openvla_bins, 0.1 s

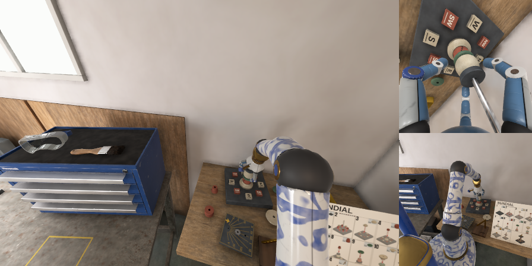R 287 220 795, 4 63 78, 10 -78 62, 75, tips 0 -46 147, 40 23 147, -39 23 147. Base. Camera 771, 0 -85 -53

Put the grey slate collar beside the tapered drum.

128 128 128 128 128 128 129 128 131 128 126 127 128 131 126 128 128 128 128
